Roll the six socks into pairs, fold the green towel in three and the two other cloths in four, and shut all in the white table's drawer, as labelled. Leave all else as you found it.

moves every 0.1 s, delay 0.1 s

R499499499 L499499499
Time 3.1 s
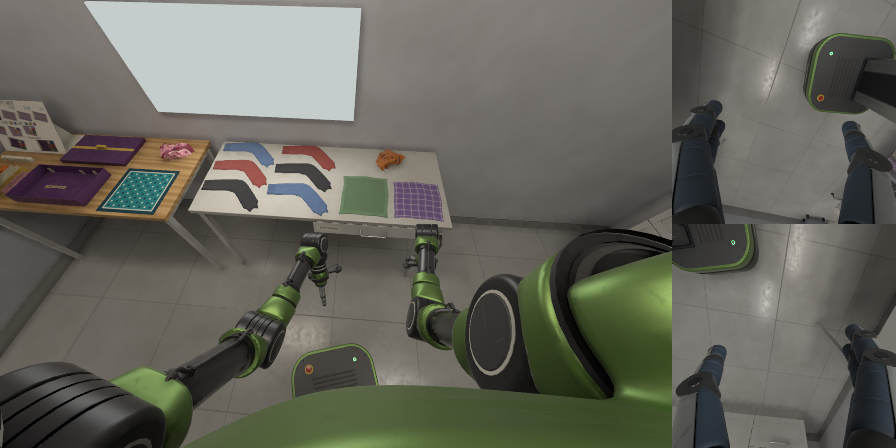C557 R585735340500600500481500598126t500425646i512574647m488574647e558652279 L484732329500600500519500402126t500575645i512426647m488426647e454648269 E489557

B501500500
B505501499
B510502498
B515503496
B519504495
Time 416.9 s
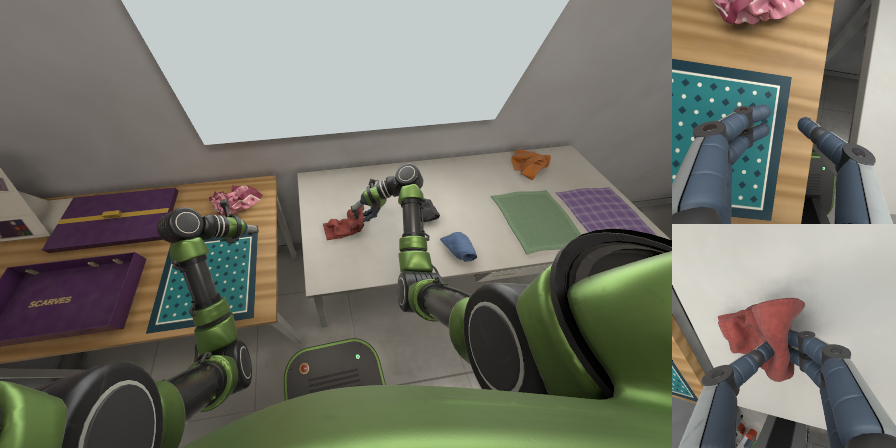C557 R523680378472596497596528509006t500484646i512506648m488507648e553647296 L423663348492592538598500520030t500524645i512477646m488477647e437653253 E489557

R483492499503496481500
R482493499503496481500
R481495499503496481500
R481496498503496481500
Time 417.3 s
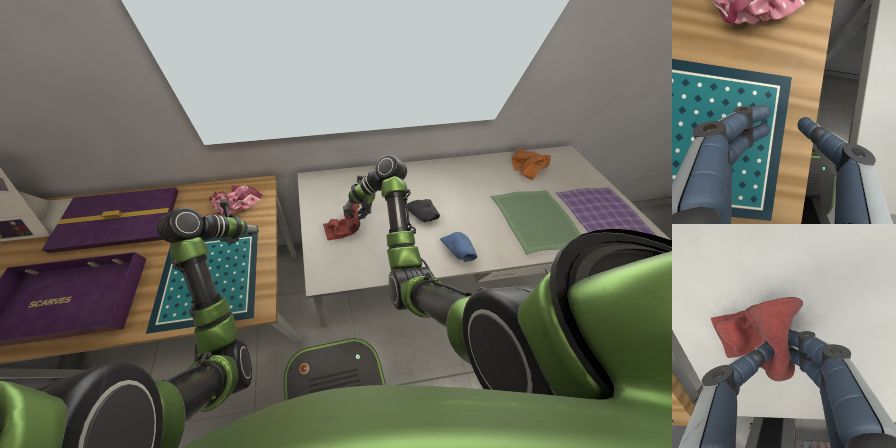C557 R519677378494600499599506514005t500484645i512506648m488507648e548645298 L423663348492592538598500520030t500524645i512477646m488477647e437653253 E489557

R481498497504496481500
R482500495504495480500
R482503494505495480500
R482504493505495480500
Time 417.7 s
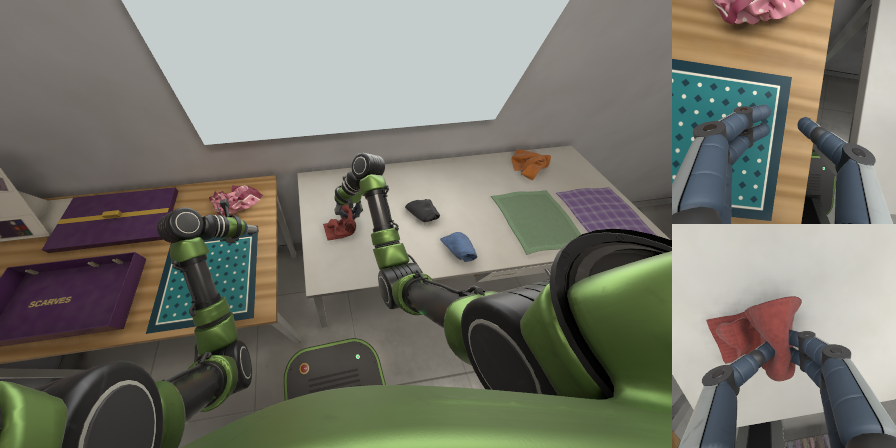C557 R512677377519598504596481519005t500485645i512507648m488507648e539644299 L423663348492592538598500520030t500524645i512477646m488477647e437653253 E489557

R483506493505495481500
R483507493504495482500
R485508494504496483500
R485509494504496485500
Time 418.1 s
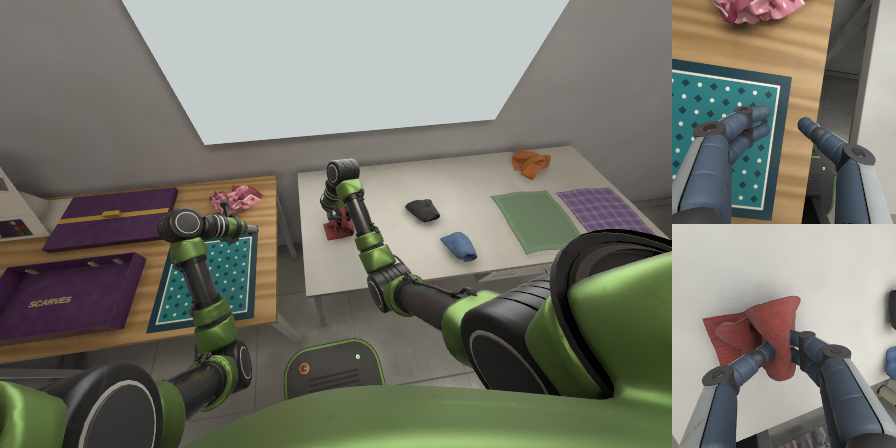C557 R508678376537592509590462523005t500485645i512507648m488508648e535644297 L423663348492592538598500520030t500524645i512477646m488477647e437653253 E489557

R487511494504496486500
R488511495504496488500
R491510496503497491500
R494507497502498494500
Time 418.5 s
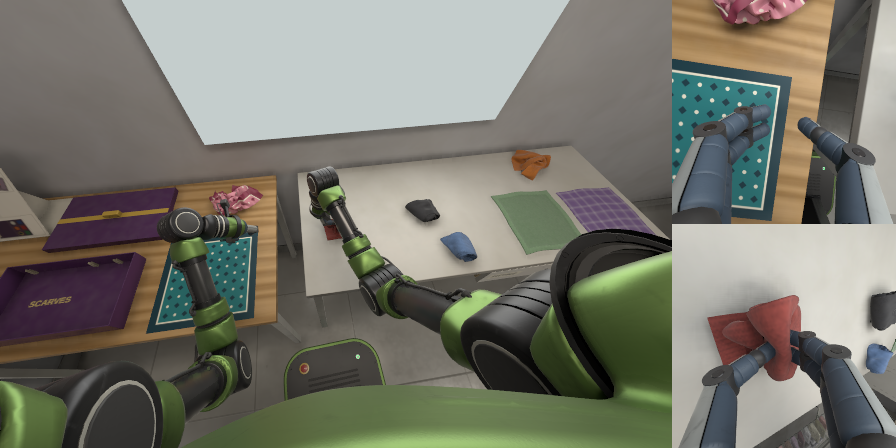C557 R503682374553584516580445525005t500485645i512507648m488508649e529643296 L423663348492592538598500520030t500524645i512477646m488477647e437653253 E489557

hold
R499501498501499499500
hold
R501500499
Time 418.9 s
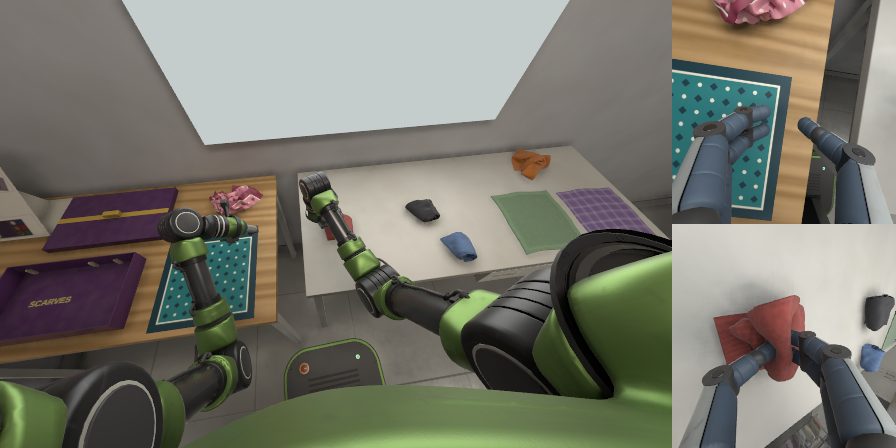C557 R502684374555581518577442525005t500485645i512507648m488508649e528644295 L423663348492592538598500520030t500524645i512477646m488477647e437653253 E489557

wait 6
Rt500525488i500478488m500476487
Rt500516493i500488493m500486492
Rt500503499i500503497m500502497
Rt500495501i500511498m500510498
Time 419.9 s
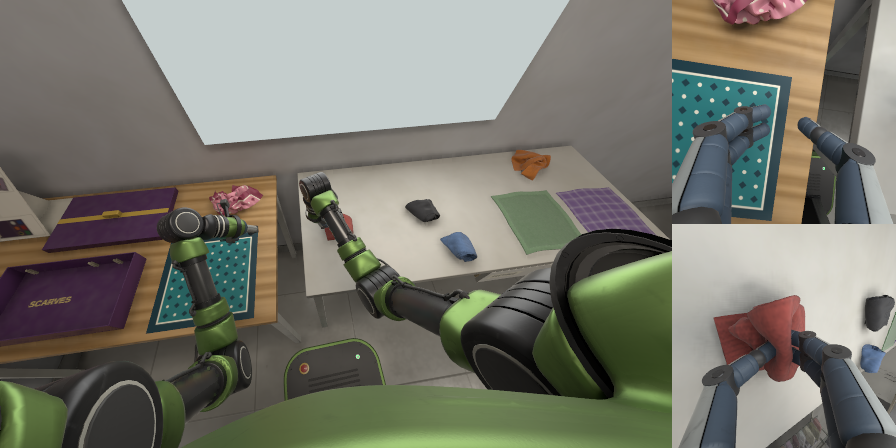C557 R502684374555581518577442525006t500485645i512509648m488509648e529644295 L423663348492592538598500520030t500524645i512477646m488477647e437653253 E489557

Rt500494501i500510499m500510498
Rt500494501i500509499m500509498
Rt500496501i500504500m500505500
Rt500499500i500501500m500501500
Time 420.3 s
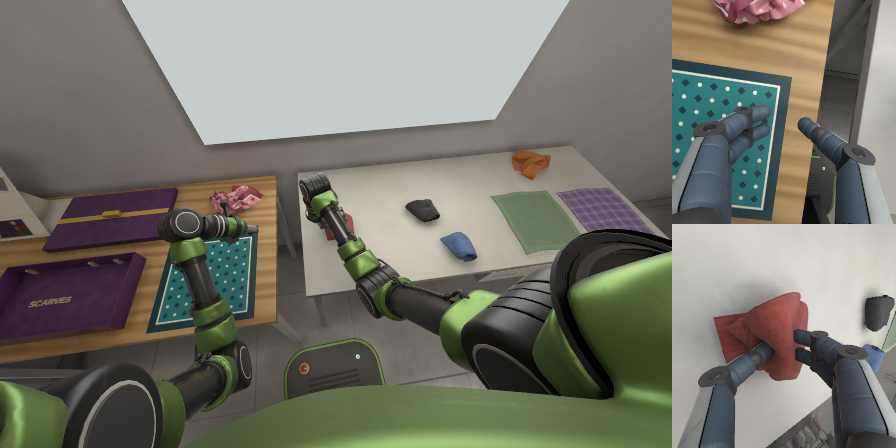C557 R502684374555581518577442525023t500480646i512519646m488519646e529644295 L423663348492592538598500520030t500524645i512477646m488477647e437653253 E489557

Rt500502499
Rt500506498i500496499m500497499
Rt500509497i500494498m500494498
Rt500508497i500494498
Rt500505498i500496499m500496499
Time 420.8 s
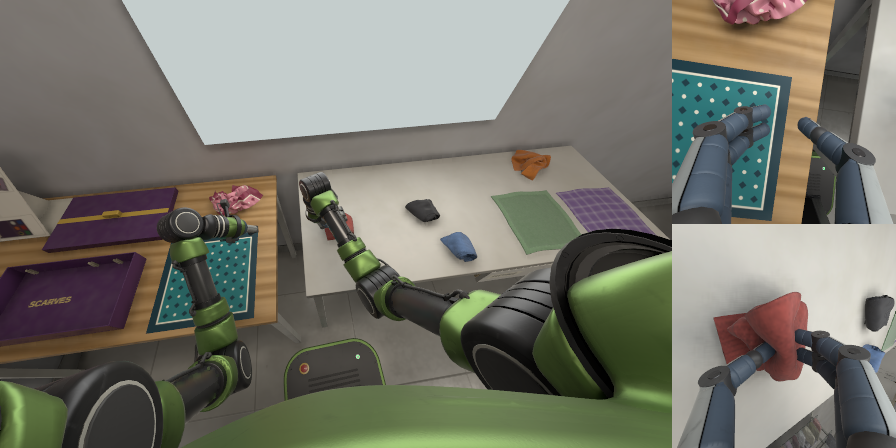C557 R502684374555581518577442525017t500484644i512517646m488518646e529644295 L423663348492592538598500520030t500524645i512477646m488477647e437653253 E489557

Rt500501500i500498500m500499500
Rt500499501i500500501m500500501
Rt500499501i500501501m500501501
R500500499499500503500t500497501i500503501m500503501
R499500499498500506500t500490502i500509501m500508501
R497500498497500510500t500483501i500514500m500514500
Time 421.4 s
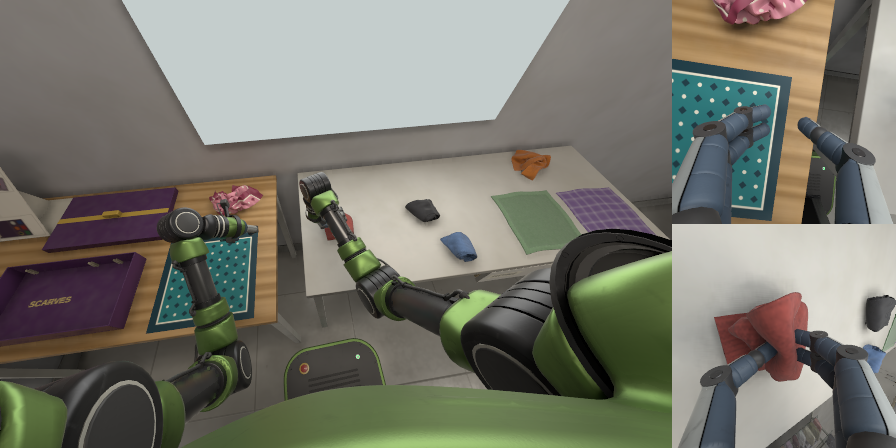C557 R502684374553583517579444526020t500482645i512519646m488520646e529644295 L423663348492592538598500520030t500524645i512477646m488477647e437653253 E489557

R495500497496500513500t500484500i500514500m500513500
R494500497495500515500t500490500
R494499497495500516500
R495497498495500515500
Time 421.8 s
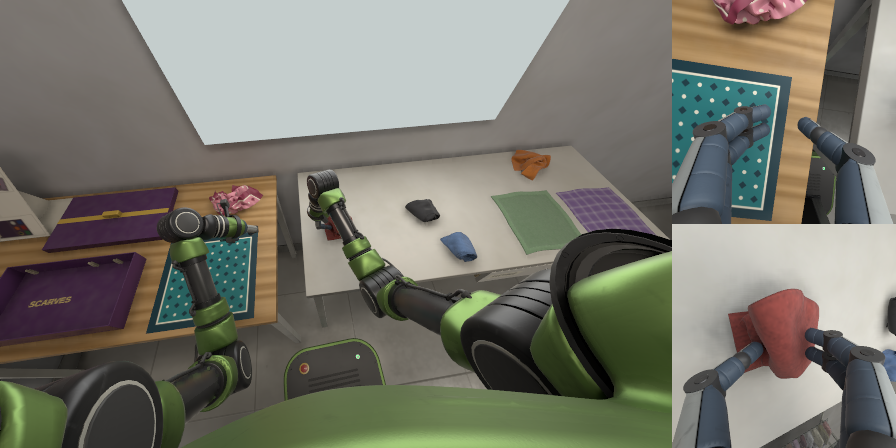C557 R499684373540591513586458528048t500467645i512532647m488532646e531644295 L423663348492592538598500520030t500524645i512477646m488477647e437653253 E489557

R497494498496500514500t500499500
R499490499496500512500
R500488499497500510500
R501486499497501509500
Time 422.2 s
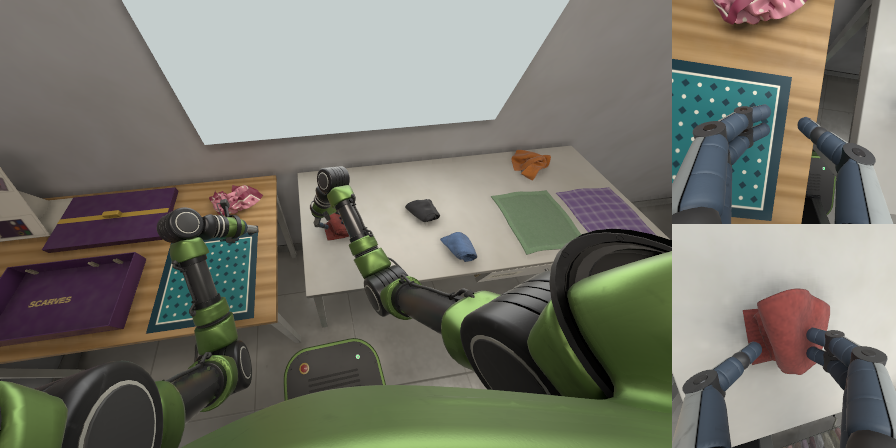C557 R498683372528596509591471530049t500466645i512533647m488532646e533644296 L423663348492592538598500520030t500524645i512477646m488477647e437653253 E489557

R503486500497502509500
R505486501497503509500
R506487501497504510500
R507487502497506510500
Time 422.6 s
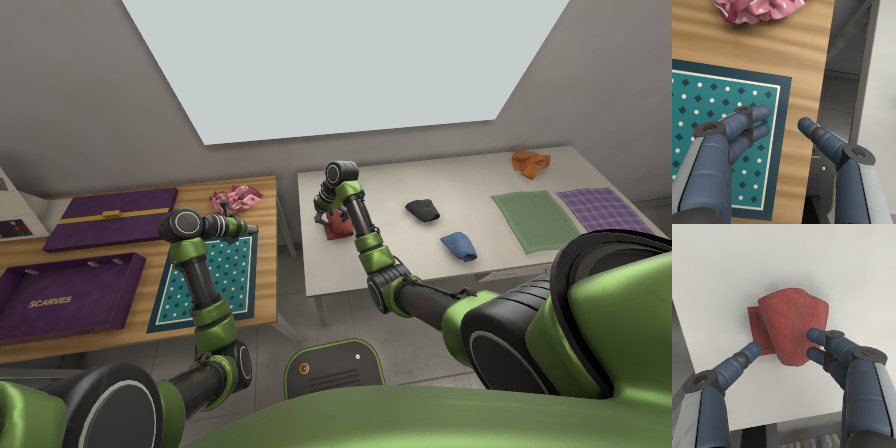C557 R499678373516599505595483528049t500466645i512533647m488532646e536644297 L423663348492592538598500520030t500524645i512477646m488477647e437653253 E489557

R509489502497507511500
R511491503497507511500
R513495502498506511500
R514498503498505510500
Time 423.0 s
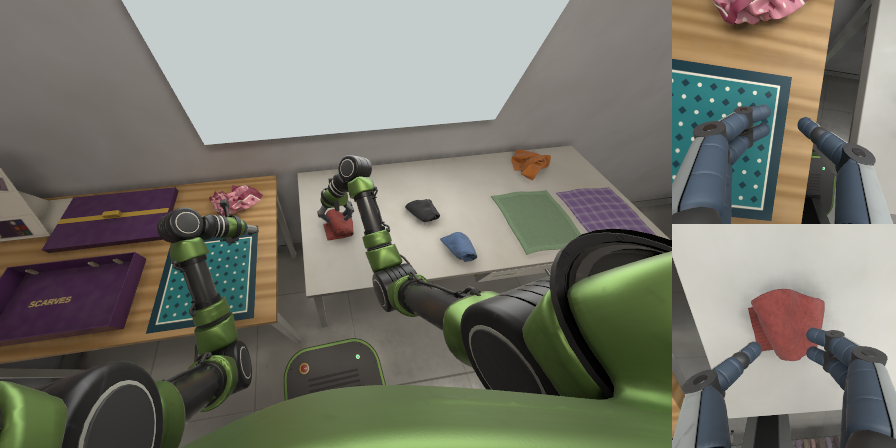C557 R501675374505600501597494522049t500466645i512533647m488532646e539645298 L423663348492592538598500520030t500524645i512477646m488477647e437653253 E489557

R514499503498505509500
R514499504498504508500
R514500503499504507500
R514500503499503506500
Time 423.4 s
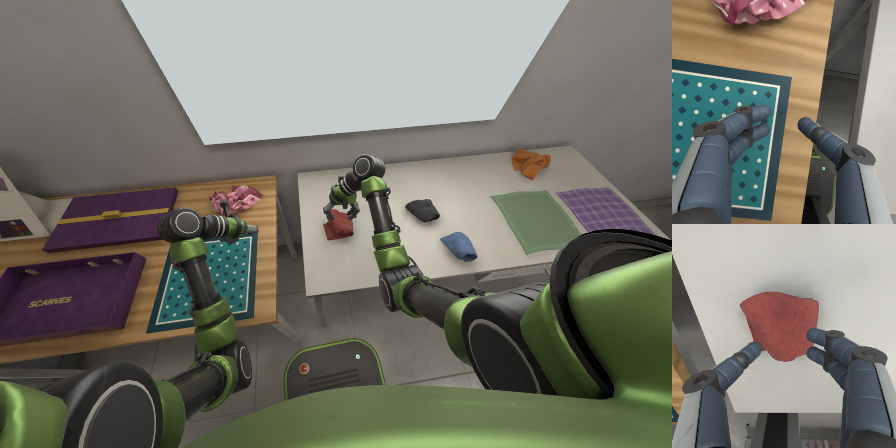C557 R505674375495600499599505516049t500466645i512533647m488532646e542645297 L423663348492592538598500520030t500524645i512477646m488477647e437653253 E489557

R514500503500503505500
R514499504500502505500
R514499504500502504500
R513499503499502503500
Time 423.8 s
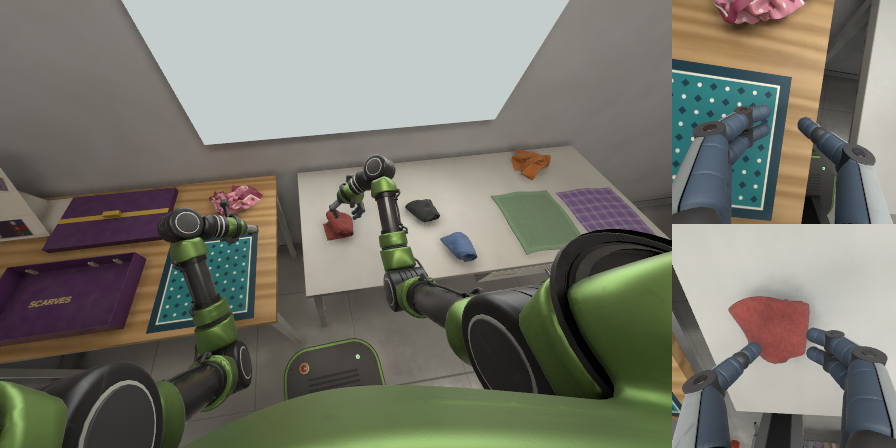C557 R510675376488599499598512513049t500466645i512533647m488532646e546646297 L423663348492592538598500520030t500524645i512477646m488477647e437653253 E489557

R513499503499502503500
R513500503
R513500503
R511499503
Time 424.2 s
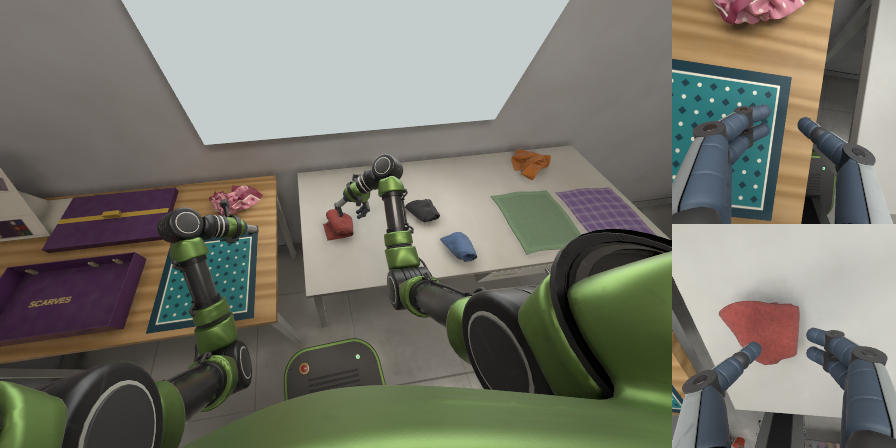C557 R514675378485599498598515511049t500466645i512533647m488532646e548645298 L423663348492592538598500520030t500524645i512477646m488477647e437653253 E489557

R509499502
hold
R503500500
hold
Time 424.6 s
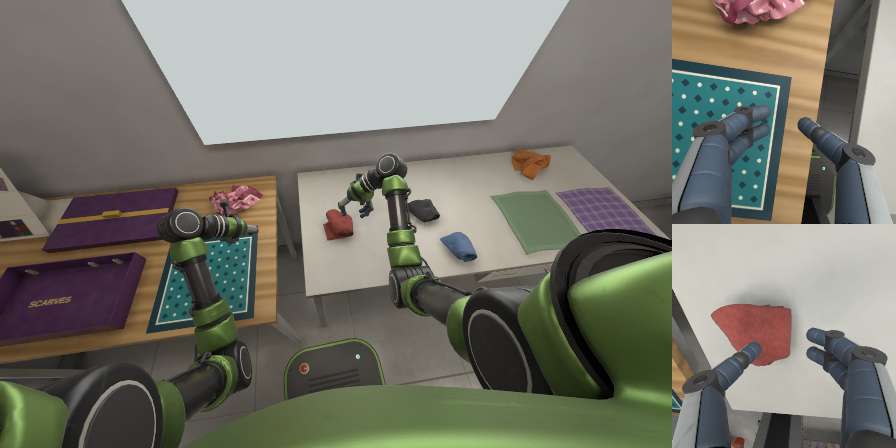C557 R516675378485599498598515511049t500466645i512533647m488532646e548645298 L423663348492592538598500520030t500524645i512477646m488477647e437653253 E489557

hold
hold
R501495499500502500500t500506500i500494500m500494500 L499499502499496499500m500501500
R502492499500504501500t500512500i500488500m500488500 L498498506497491498500t500494499i500505499m500505499
R503487500500507501500t500512500i500488500 L496496510495486497500t500497500i500503500m500503500
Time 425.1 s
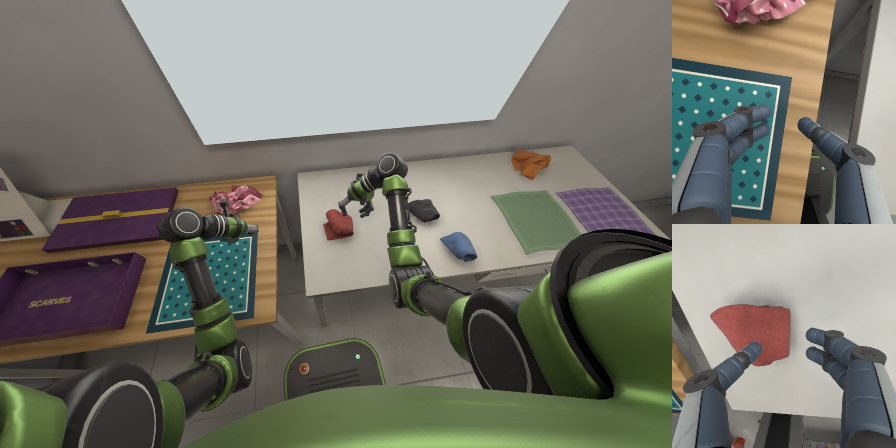C557 R517674378485599498598515510044t500469646i512530647m488530646e549645298 L423663349492592538598500521029t500524645i512477646m488478647e437653253 E489557

R505485500500509500500t500504499i500497499m500497499 L495495513494482497500t500493498i500505499m500506499
R506484501500512500500t500511497i500491498m500491498 L494495515494480496500t500501500i500499500m500500501
R507484501500513500500t500503500i500498500m500499500 L493496515494479495500i500499500m500499500
R507485501500515500500t500511497i500492498m500492498 L493495515494479494500t500502501
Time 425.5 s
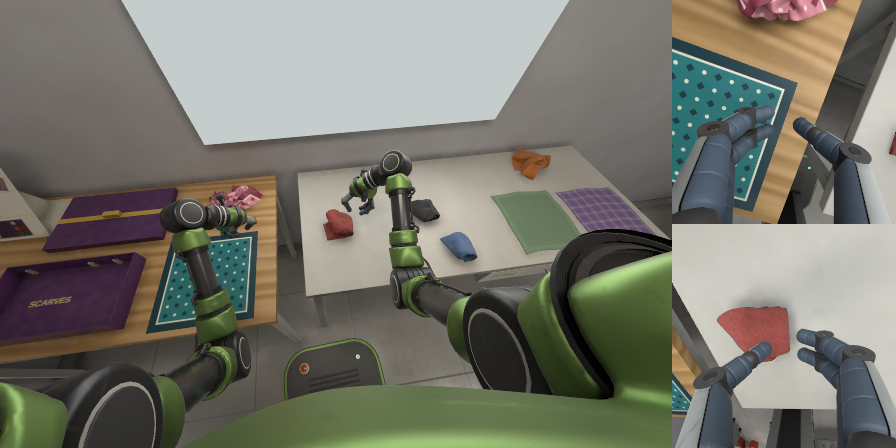C557 R519669379485599500599515497020t500482644i512519645m488519645e549646297 L421662354489595528590498544022t500520645i512480646m488481647e435652259 E489557

R508485502500515500500t500497501i500501501m500501501 L493495515495480494500m500499500
R509486503500517500500 L493495516495480494500
R510487505500518499500t500494502 L493495515495480494500
R511488508500519499500 L493495515496479493500
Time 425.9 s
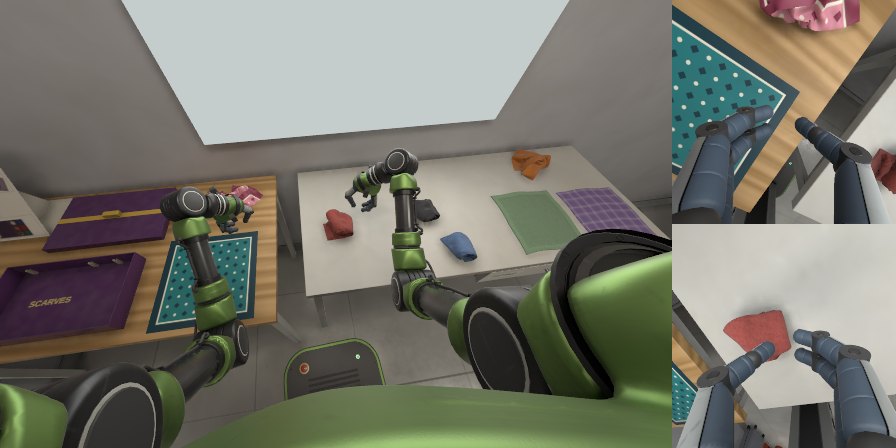C557 R521665380485599502597515482021t500480645i512519646m488519646e550646296 L419661358490598520579496561024t500521645i512480646m488480647e434650264 E489557

R512489510500520499500t500499501 L493495515496479493500
R512489512500521499500 L493496515497480493500
R512489513500522498500 L493496514497481493500
R512490514500523498500 L494496513498482493500
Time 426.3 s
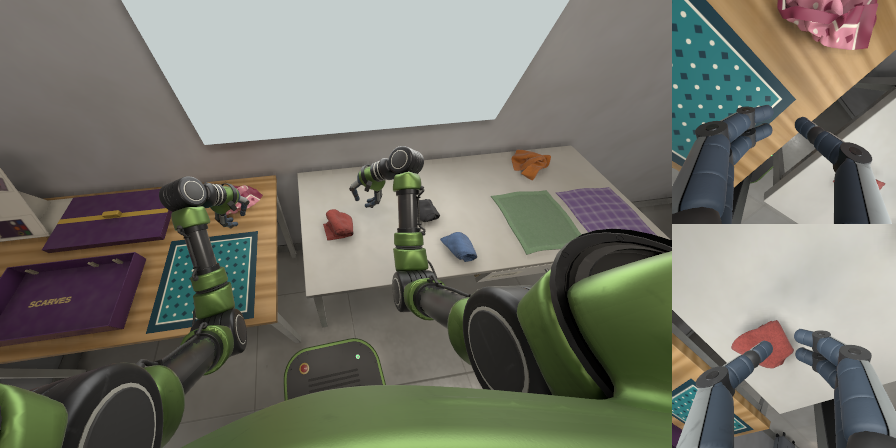C557 R525661384488599505589514457024t500479646i512520646m488520646e551646296 L416659364495599512560493580024t500521645i512480646m488480647e432648271 E489557

R512492515500523498500 L493495512498482493500
R513493516499523498500 L494496511499483493500
R513493516499522498500 L494496511499485494500
R511495513499518498500 L496497509499488495500
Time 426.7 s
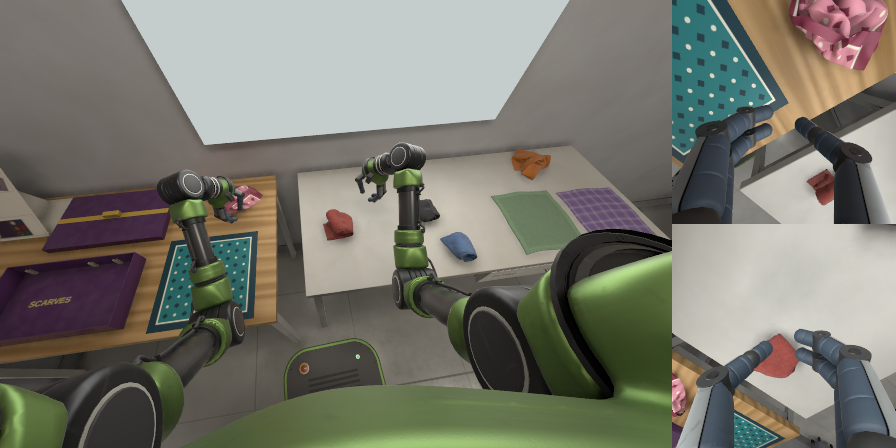C557 R530659390491599507575511435024t500479646i512520646m488520646e550645298 L414658368501600510542491590024t500521645i512480646m488480647e430646275 E489557

R507496509500513499500 L497498506500491497500
R504498505
R502498501500504500500
L500499499
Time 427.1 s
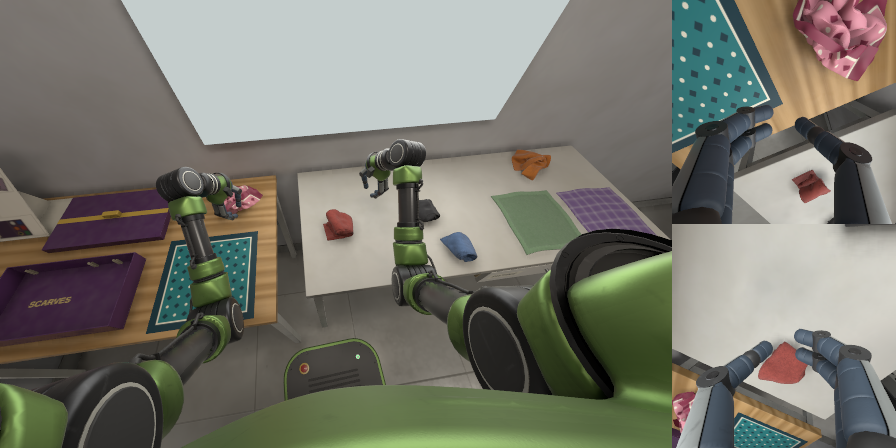C557 R531658392493599507567510427024t500479646i512520646m488520646e550645299 L414658370503599510535490593024t500521645i512480646m488480647e430645276 E489557

L500499499500500500500
hold
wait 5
R499500499 B500499500
B499495500
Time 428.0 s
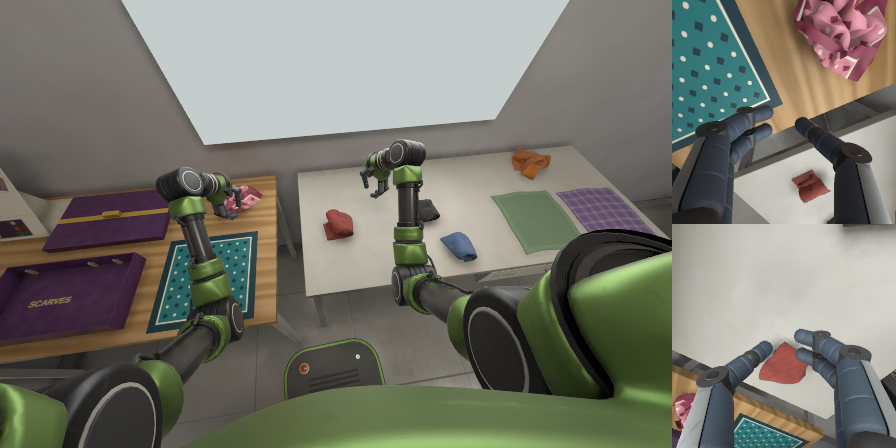C557 R532658392493599507566510426024t500479646i512520646m488520646e550645299 L414658370503599510535490593024t500521645i512480646m488480647e430645276 E489557

B498490500
R502499499 B497484499
B496479499
B495473499
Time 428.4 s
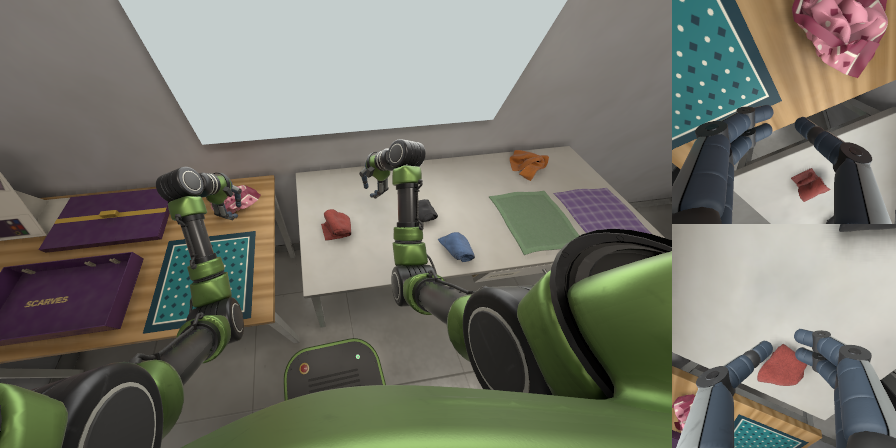C557 R532658392493600507566510426024t500479646i512520646m488520646e552645299 L414658370503599510535490593024t500521645i512480646m488480647e432645276 E489557

B493467499
B492462498
B492458498
B491454497
